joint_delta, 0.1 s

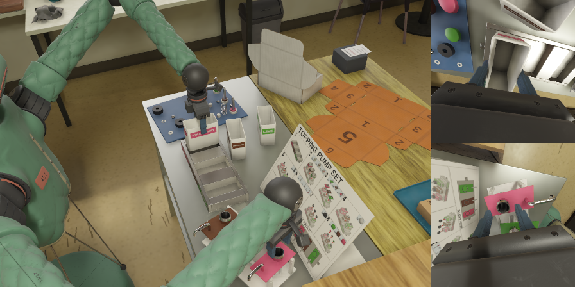R joints 108 56 -104 98 -80 89 -83, 803 -379 146, 0 0 -100, -84 -55 0, 49. L joints 128 42 -126 119 110 -70 74, 665 172 139, 0 0 -100, 17 -99 0, 57. Torso joints 520. Camera 596 -959 1082, 8 73 -68, 99 -16 -6

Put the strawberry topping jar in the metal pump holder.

R500499500499500500500500 L492503506500494497502497
